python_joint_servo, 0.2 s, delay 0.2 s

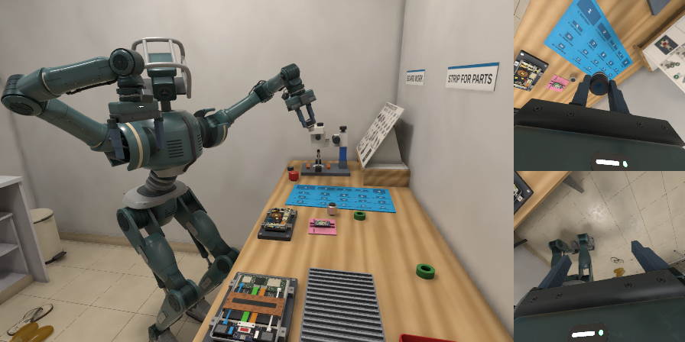R joints -2 126 27 106 -48 100 -150, 337 -343 332, 0 0 -100, 0 -100 0, 110. L joints 137 53 -114 94 -80 93 -1, 496 325 314, 32 15 -94, 56 77 31, 32. Torso joints 264. Base. Camera 1010 -791 484, -55 78 -29, 83 56 -5
right.servo_j([-0.033, 2.196, 0.479, 1.855, -0.839, 1.739, -2.626])
right.gripper.move(0.110)
left.servo_j([2.396, 0.917, -1.987, 1.646, -1.393, 1.631, -0.019])
left.gripper.move(0.032)
torso.move(0.264)
base.move(0.000, 0.000, 0.000)

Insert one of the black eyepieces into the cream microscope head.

left.servo_j([2.505, 1.229, -1.975, 1.827, -1.535, 1.718, -0.287])
left.gripper.move(0.000)
